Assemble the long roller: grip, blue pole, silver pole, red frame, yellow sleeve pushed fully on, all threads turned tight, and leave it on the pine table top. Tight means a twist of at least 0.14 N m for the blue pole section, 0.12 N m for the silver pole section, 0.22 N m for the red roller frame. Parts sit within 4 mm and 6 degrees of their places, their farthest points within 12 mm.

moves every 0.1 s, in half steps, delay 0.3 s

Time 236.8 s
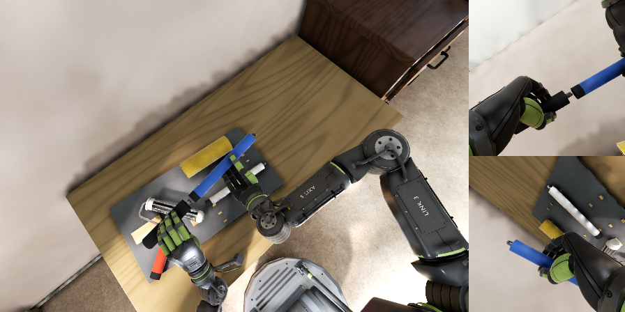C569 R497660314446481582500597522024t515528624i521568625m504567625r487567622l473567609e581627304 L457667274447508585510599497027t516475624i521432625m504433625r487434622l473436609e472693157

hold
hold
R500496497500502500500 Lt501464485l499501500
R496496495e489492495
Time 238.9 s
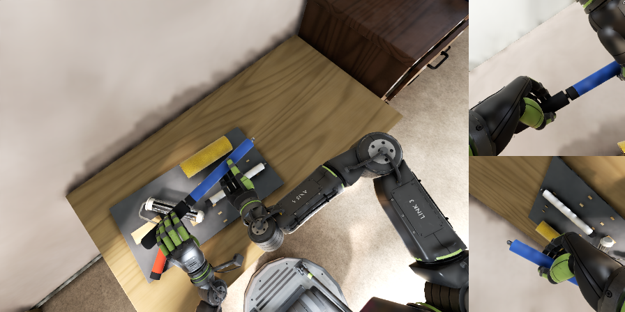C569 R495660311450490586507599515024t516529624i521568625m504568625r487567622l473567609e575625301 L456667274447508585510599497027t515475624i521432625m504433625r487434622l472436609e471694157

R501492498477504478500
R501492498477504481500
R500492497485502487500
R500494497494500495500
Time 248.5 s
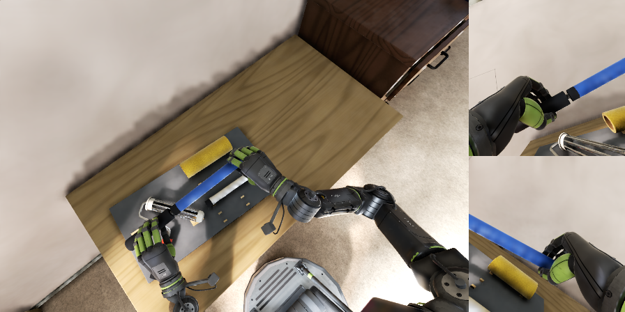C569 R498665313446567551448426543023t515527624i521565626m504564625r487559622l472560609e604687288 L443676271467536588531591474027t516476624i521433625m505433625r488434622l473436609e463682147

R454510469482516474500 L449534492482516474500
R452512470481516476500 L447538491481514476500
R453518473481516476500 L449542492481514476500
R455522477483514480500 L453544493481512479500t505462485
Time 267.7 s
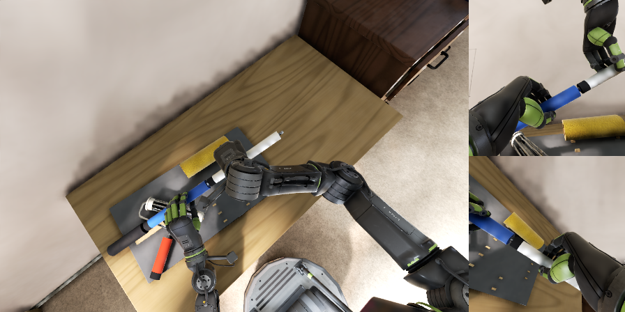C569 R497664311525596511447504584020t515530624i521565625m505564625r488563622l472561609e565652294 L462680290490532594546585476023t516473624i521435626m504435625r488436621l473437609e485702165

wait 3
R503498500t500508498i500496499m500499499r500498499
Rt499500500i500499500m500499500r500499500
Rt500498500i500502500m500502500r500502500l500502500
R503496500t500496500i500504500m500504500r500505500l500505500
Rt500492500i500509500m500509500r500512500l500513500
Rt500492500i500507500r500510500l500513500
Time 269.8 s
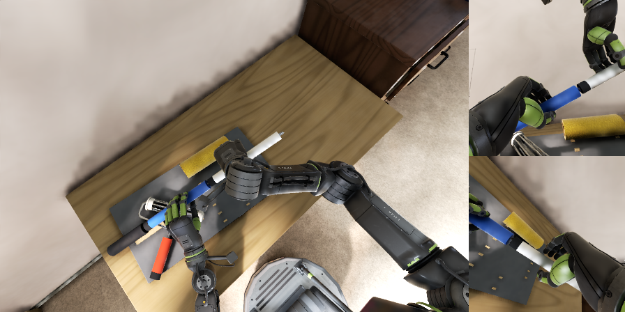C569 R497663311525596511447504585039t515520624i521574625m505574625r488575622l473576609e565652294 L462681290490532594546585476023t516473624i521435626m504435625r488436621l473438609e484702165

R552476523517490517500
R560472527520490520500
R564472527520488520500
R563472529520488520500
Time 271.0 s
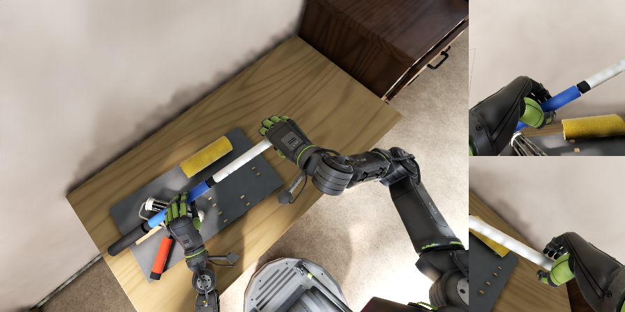C569 R524651325489589544439459567039t515520624i521574625m505574625r488575622l473576609e607657305 L462680291490532594546585476023t516473624i521435626m504435625r488436621l473437609e484702165

hold
hold
hold
R501496496
hold
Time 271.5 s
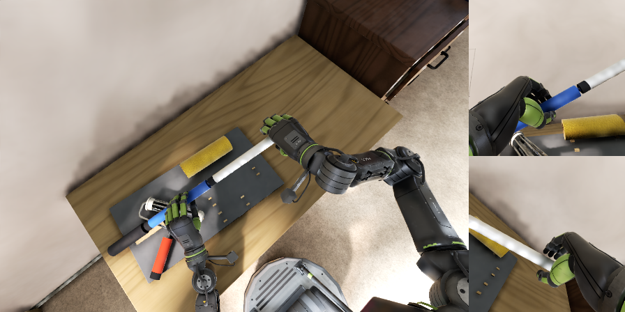C569 R524651326488589545438458567039t515520624i521574625m505574625r488575622l473576609e609656306 L462680291490532594546585476023t516473624i521435626m504435625r488436621l473437609e485702165

hold
R500498497
hold
Rt500505500i500495500m499495500r500494500l500495500
R501498498502500501500
Ri500495500m500495500r500494499l500495500
R502498497502500501500t500504500i500495500m500495500r500494499l500495500
R502498497i500495500m500495500r500494500l500495500
Rt500503500i500495500m500495500l500495500
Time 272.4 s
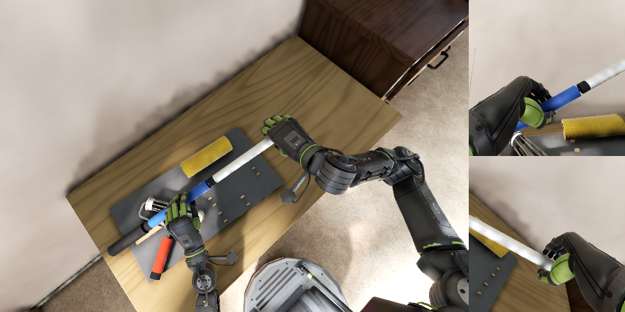C569 R524651326488588545438458566032t515523624i521570625m504570625r488570622l473572609e609657306 L462680291490532594546585476023t516473624i521435626m504435625r488436621l473437609e484702165

Rt500504500i500494500m500494500r500495500l500495500
Rt500499500i500499500m500494500r500495500l500495500
Rt500505499i500497499m500498499r500495500l500494500
Rt501518495i500491497m500497498
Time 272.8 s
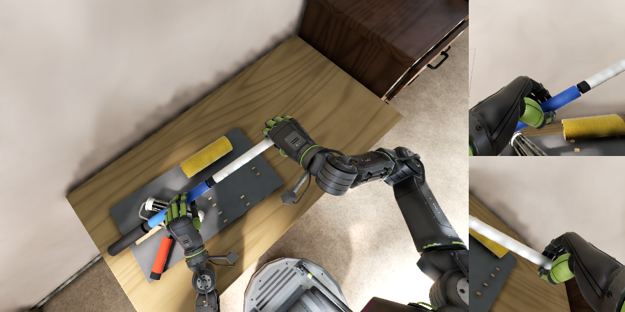C569 R524651326488588546438457566023t515526624i521565626m504564626r488564622l473567609e609657305 L462680291490532594546585476023t516473624i521435626m504435625r488436621l473437609e484702165

Rt503529490i499486495m501495497
Rt503531488i499484494m501492496r500495498
Ri499482494m500491496l500499500
Rm500490496
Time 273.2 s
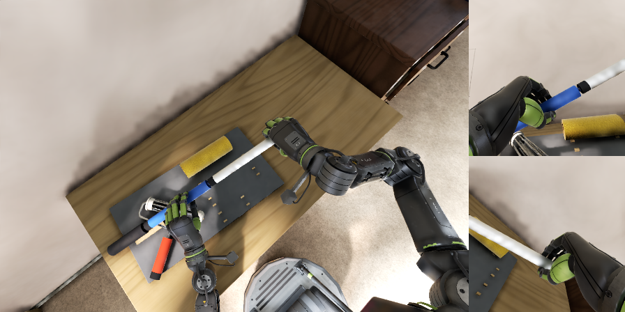C569 R524651326488588546438457566020t515527624i521563625m504562626r488559622l473560609e609657305 L462680291490532594546585475023t516473624i521435626m504435625r488436621l473437609e484702165

hold
Ri499481493 Lt502472490i499516495m500506498r500503499
Lt500490498i499506499m500502500r500501500l500501500
Lt500501500i500499500m500499500r500499500l500499500
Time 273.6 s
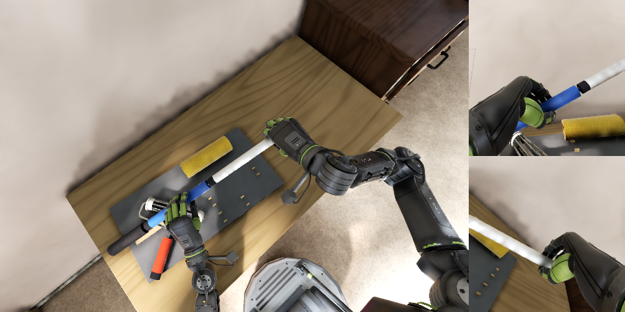C569 R524651326488588546438457566018t516529624i521563626m504562625r487556621l473559609e609657305 L462680291490532594546585476023t516473624i521435626m504435625r488436621l473437609e484702165

Lt500503500i500497500m500497500r500497500l500496500
Lt500504500i501495500m500495500r500495500
Lt500511499i500487499m500488500r500488500l499484500
Rr501500500 Lt500509500i500491500m500491500r500489500l500487500
Lt500505500m500494500l500490500
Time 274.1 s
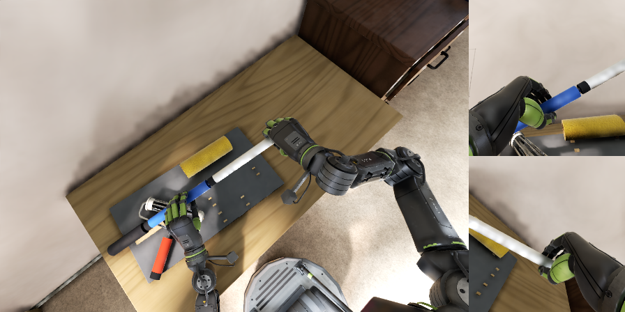C569 R525651326488588546439457566018t516530624i522563626m504563626r487555620l473558609e609657305 L462680291490532594546585476027t515476625i521433626m504434625r488435621l473436609e484702165

hold
Lt500499500
Rt501521493i499484495m500491497r500501501
Rt500520494i499485495m500492497 Lt500499500
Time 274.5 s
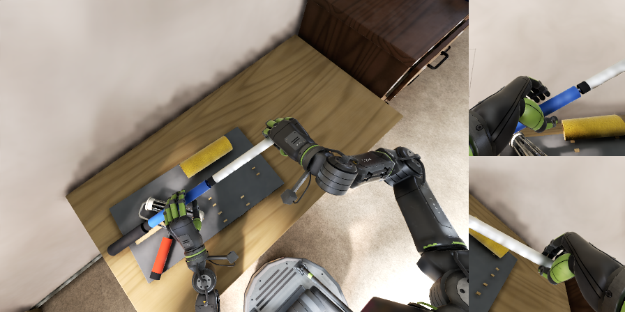C569 R525651326488588546439457566018t516530624i522564626m504563626r488555621l473558609e609657305 L462680291490532594546585476047t515484624i521422626m504423625r488422622l472420609e484702165

Rt501521493m501491496
Rt501525491i499483494r500499500
Rt502528489i498482493m501490495 L503496500t500496500i500504499m500503500r500504500l500504500
Rt502529489i498481493 L515490506t500492499i500505499
L534482515498500499500t500497500i500503500m500503500
Rt501522493i500485495m500492497r500501500 L551474525t500491498i500506499m500503499e483484527
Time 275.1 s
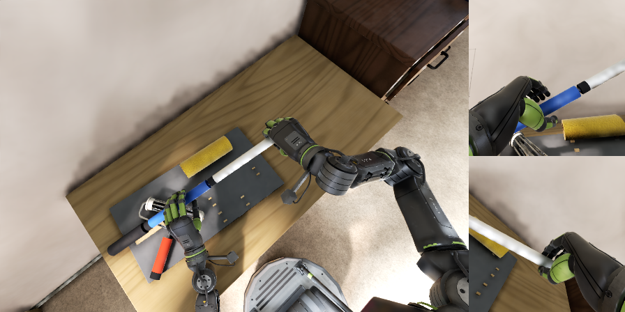C569 R525651326488588546439457566019t516529624i522563626m504562626r488555621l473558609e609657305 L462680291490532594546585476046t515484624i521422626m504423625r488422622l472420609e484702165

Rt501521493i500486495 L562468533498500499500t500502500i499500500m500501500e488486541
L573462539i500499500e501490553
Rt501522493i499485495 L580458543498500499500t500504501
Rt501525491i499483494m500491496 L583458546497500498500
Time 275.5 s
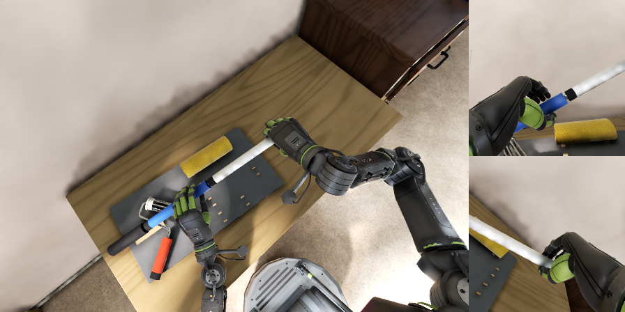C569 R524651326488588546439457566019t516529624i521563626m504562626r488555621l473558609e609657305 L471676295490533594547585475033t515476623i521429625m504427625r488426622l473424609e482700169

Rt502528489i499482493m500490495 L584458544e527488572
Rt502529488i499481493 L581458542497502498500e528486570
Rt501526491i499483494m501490496 L578460540e535486568
Rt500520494i499486496m501492497r500501501 L567466534498500499500e536486559
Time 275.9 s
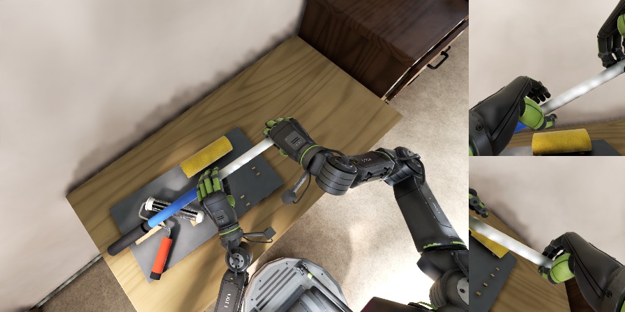C569 R525651326488588546439457566019t516529624i521563626m504562626r488555621l473558609e609657305 L489668306491536593548583473038t515480624i521427625m504427625r488426622l473424609e485699183

Ri500486495 L554472527e532484548
L539480518498500499500e517484535
Rt501522492i499485494 L523486509e502486524
Rt501526490i499484494m500491496 L512492504e492488514
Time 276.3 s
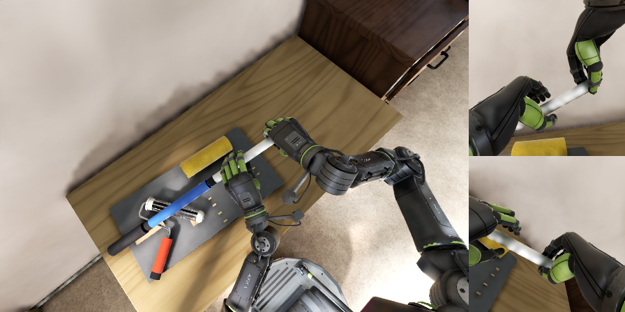C569 R525651326488588546439457566019t516529624i521563626m504562626r488555621l473558609e609657305 L505661315492538592549582471038t515480624i521427625m504427625r488426622l473424609e492695197

Rt502529489i499482494m500490496 L504494501e490488507
Rt502530488i499481493m500490495 Le493492502
hold
hold
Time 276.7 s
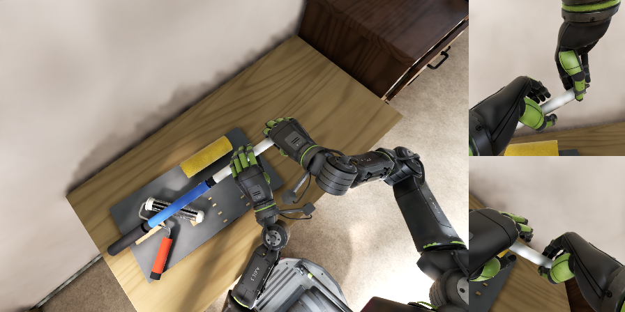C569 R525651326488588546439457566018t516529624i522563625m504562626r488555621l473558609e609657305 L510659317492538592549582470038t515480624i521427625m504427625r488426622l473424609e494692203

hold
Rt500522493i499485495m500491497 L501498496t500495500i500504500m500505500r500505500l500504500
Rt500520493 L504500495500502500500
Rt500522493 Lt500495500i500504500m500505500r500505500l500504500
Rt501525491i499483494m501491496 Lt500496500i500504500m500505500r500505500l500504500
Rt501528489i499482493m501490495 Lt500496500i500504500m500505500r500505500l500505500
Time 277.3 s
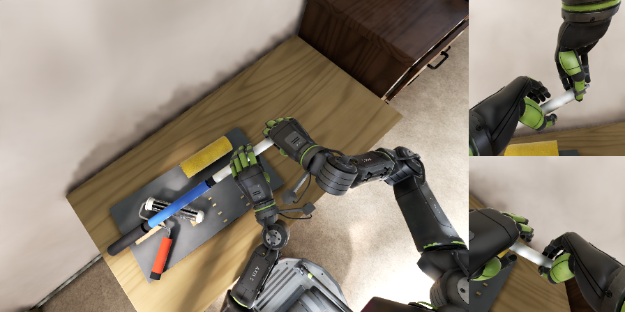C569 R525651326488588546439457566018t516529624i521563626m504562626r488555621l473558609e609657305 L510659317492538592549582470036t515479624i521427625m504428625r488427622l473425610e493692203

Rt502530488i499481493 Lt500496500i500504500m500505500r500505500l500505500
Lt500496500i500504500m500503500r500505500l500506500
Lt500499500i499500500m500501500r500505500l500506500
Lt501486496i499506498m501504498r500502499
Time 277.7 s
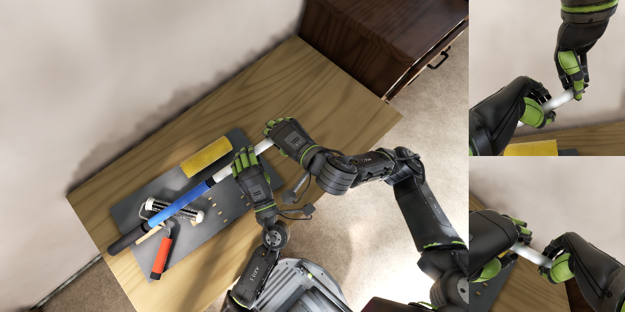C569 R525651326488588546439457566019t516529624i521563626m504562626r488555621l473558609e609657305 L510659317493539592549582470025t515474624i521432625m504434625r488433622l473430610e493692203

Lt503472489i499513495m501508496r500504498
Lt504464483i500518493m501511495r500506498
Lr500505498l500502499
Li500519494m500512496l500504499
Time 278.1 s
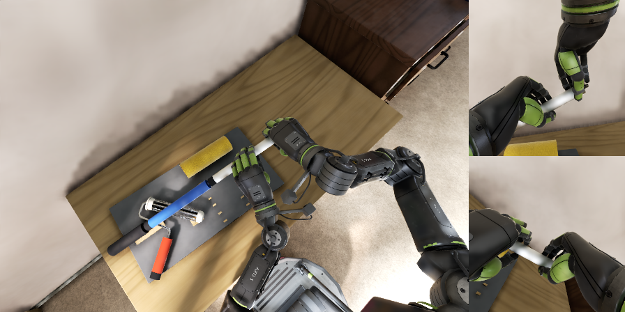C569 R525651326488588546439457566018t516529624i522563626m504562626r488555621l473558609e609657305 L510659317493539592549582470020t515471624i520435625m504436626r488437622l473438610e493692203

Lt503466485r501506498l500503499
Lr501505498
hold
Rt500515496i499490497m500495498r500500501
Rt500501500i500499500m500499500r500499500
Rt500498500i500502500m500502500r500502500l500502500
Rt500497500i500504500m500504500r500505500l500505500
Rt500492499i500510499m500511499r500520501l500514500
Rt500488499i500512499m500513499r499520500l498517500
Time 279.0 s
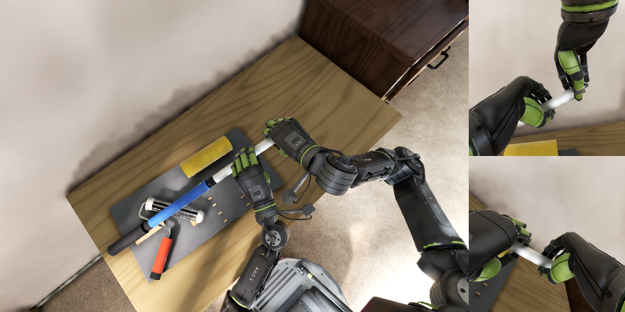C569 R525651326488588546439457566021t516527625i522564626m504563626r488555621l473558609e609657305 L510659317493539592548582469018t516470624i522436625m504437626r488438621l473439609e493692203

Rt500492500i500508500m500509500r500512499l500514500
Rt499497500i499503500r500506499
hold
hold
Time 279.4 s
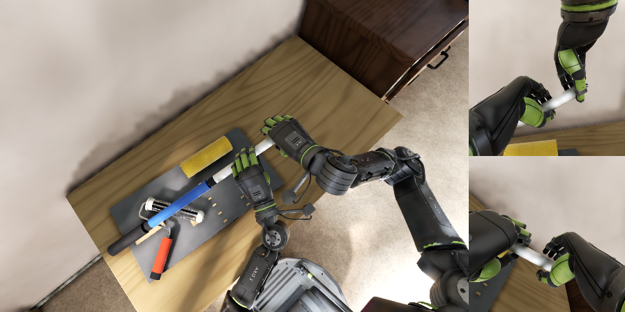C569 R525651326488588546439457566042t516518624i522575625m504575625r487573622l472574610e609657305 L510659317493539592548582469018t516470624i522436625m504437626r488438621l473439609e493692203

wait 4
R509492501
R522482507
R541474515498498499500 L496488495501500498500
R557470524496494499500 L490470490502500494500
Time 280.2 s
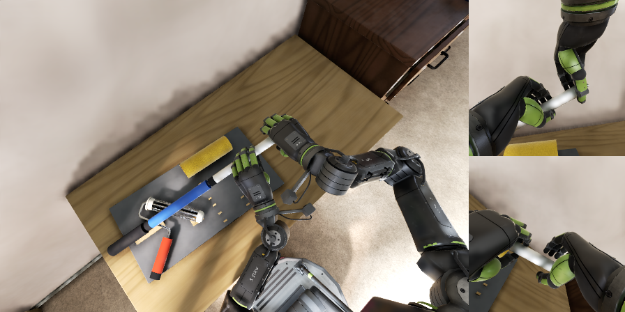C569 R525651326488588546438457566044t515517624i521576625m504577626r487577621l473578609e609657305 L510659317493538592549582470018t516470624i522436625m504437626r488438621l473439609e493692203

R560482529490486500500 L479450485504500488500
R555500530483478500500 L471436482503500485500e477480508
R544512527478474499500 L461424476506500482500e469474509
R534516525477472501500 L451414472507500480500
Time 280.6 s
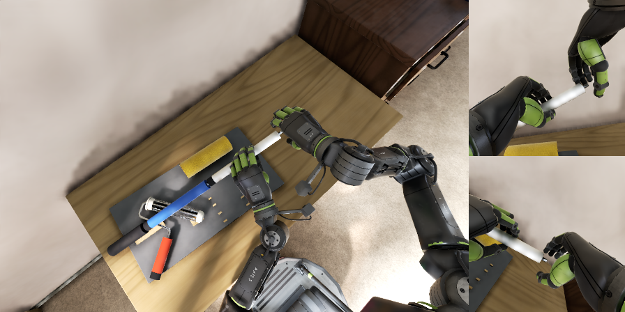C569 R533646330487589544437458566044t515517624i521576625m504577626r487577621l473579609e618654306 L509656317494538592550581470018t516470624i522436625m504437626r488438621l473439609e492691203

R511520505477474501500 L445412470507502478500
R476524475480476500500 L442414467507502478500e452456502
R445526450486482499500 L440418466508502479500t503465484m500511495l501502500e435442494
R427526437490488500500 L437420464508502479500e428436487
